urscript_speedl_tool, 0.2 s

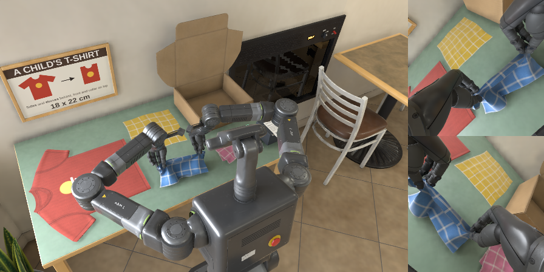R 24 1078 978, 17 94 -30, -62 34 71, 0, tips 15 37 125, 21 49 125, 4 50 125, -13 47 122, -28 49 110. L -124 1076 893, 17 94 -30, 27 -34 -90, 0, tips 15 -39 126, 21 -52 126, 4 -49 127, -13 -47 122, -28 -49 109. Base. Camera 1157, 3 71 70, 100 -4 0

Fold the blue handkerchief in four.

speedl(in_tool([-0.020, 0.092, 0.029, 0.16, 0.06, -0.02]), a=5) # right
rq_move(255) # right
set_thumb([0.000, 0.000, 0.000]) # right
set_index([0.000, 0.000, 0.000]) # right
set_middle([0.000, 0.000, 0.000]) # right
set_ring([0.000, 0.000, 0.000]) # right
set_little([0.000, 0.000, 0.000]) # right
speedl(in_tool([-0.019, -0.088, 0.031, -0.16, 0.07, -0.03]), a=5) # left
rq_move(255) # left
set_thumb([0.000, 0.000, 0.000]) # left
set_index([0.000, 0.000, 0.000]) # left
set_middle([0.000, 0.000, 0.000]) # left
set_ring([0.000, 0.000, 0.000]) # left
set_little([0.000, 0.000, 0.000]) # left
set_base([0.000, 0.000, 0.00])
